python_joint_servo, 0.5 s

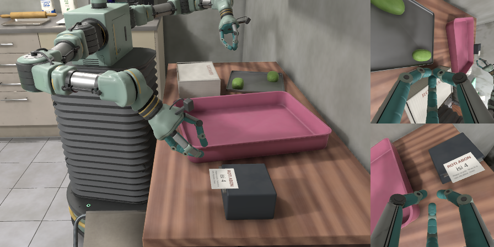R joints 95 87 -96 80 -89 55 -74, 528 -620 899, 69 10 -72, -47 -69 -55, 24, tips 0 -20 146, 17 10 146, -18 10 146. L joints 96 52 -87 95 -83 67 -34, 569 163 964, 25 -65 -72, 49 -55 67, 5, tips 0 11 147, 9 -5 147, -8 -5 146. Torso joints 247. Base. Camera 635 -1326 1347, -17 87 -46, 98 18 -2
right.servo_j([1.659, 1.518, -1.669, 1.396, -1.559, 0.957, -1.292])
right.gripper.move(0.024)
right.move_thumb(0.000, -0.020, 0.146)
right.move_index(0.017, 0.010, 0.146)
right.move_middle(-0.018, 0.010, 0.146)
left.servo_j([1.672, 0.911, -1.520, 1.665, -1.454, 1.177, -0.594])
left.gripper.move(0.005)
left.move_thumb(0.000, 0.011, 0.147)
left.move_index(0.009, -0.005, 0.147)
left.move_middle(-0.008, -0.005, 0.146)
torso.move(0.247)
base.move(0.000, 0.000, 0.000)

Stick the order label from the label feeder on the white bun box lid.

right.servo_j([1.529, 1.379, -1.720, 0.843, -0.943, 0.832, -2.178])
right.gripper.move(0.025)
right.move_index(0.017, 0.010, 0.147)
left.servo_j([1.672, 0.911, -1.520, 1.665, -1.453, 1.177, -0.595])
left.move_middle(-0.009, -0.005, 0.146)
